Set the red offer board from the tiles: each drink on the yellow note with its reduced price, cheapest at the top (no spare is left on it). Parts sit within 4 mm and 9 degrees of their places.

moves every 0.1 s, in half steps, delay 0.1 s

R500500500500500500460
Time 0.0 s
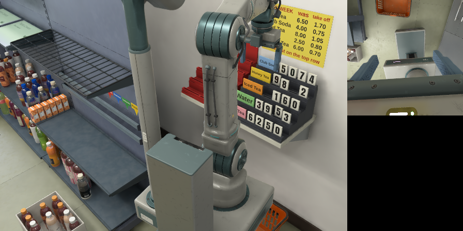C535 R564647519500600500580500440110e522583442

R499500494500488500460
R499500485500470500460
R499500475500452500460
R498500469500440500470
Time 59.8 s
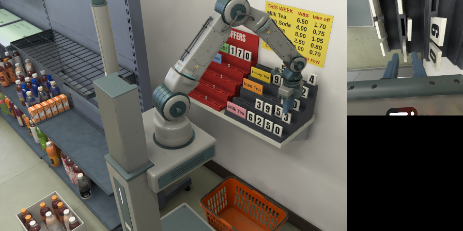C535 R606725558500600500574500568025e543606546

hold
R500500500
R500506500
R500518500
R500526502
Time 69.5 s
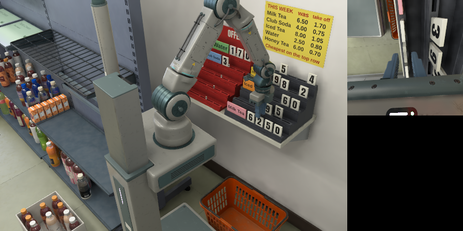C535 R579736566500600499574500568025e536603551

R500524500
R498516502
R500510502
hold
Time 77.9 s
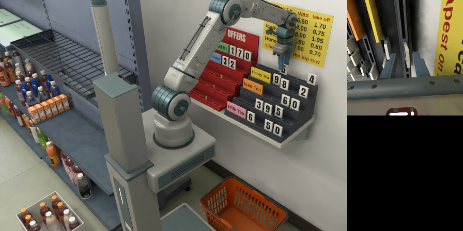C535 R613702613508600506573490567033e540613564

hold
hold
R500500500500500500467
hold
hold
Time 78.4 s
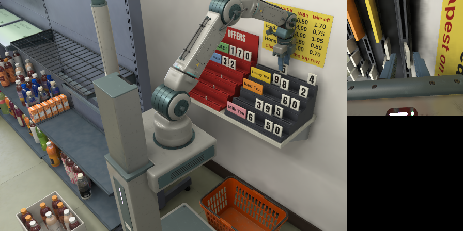C535 R613703612508600506573490567012e540613564

hold
hold
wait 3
R498488498
R496474497
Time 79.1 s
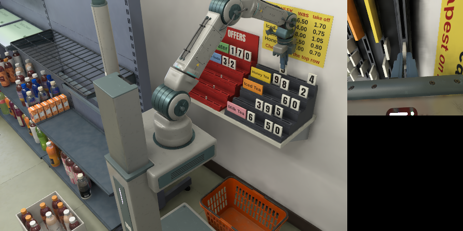C535 R613702612508600506573490567005e539613564

R495452497
R488442500
R462446519498500502500
R435464540497500504500
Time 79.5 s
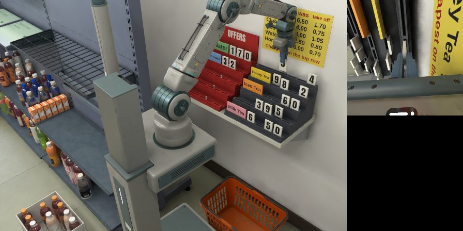C535 R610692613508600506573491567005e536609562

R418484555495500503500
R415498558495500505500
R415504558497500505500
R415508558497500505500
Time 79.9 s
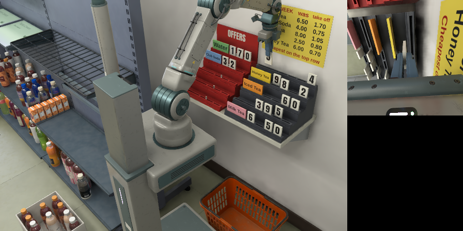C535 R593690625505600503574495567005e528606567

R415510558497500505500
R415512558495500505500e467504534
R419522555495500505500
R427534550
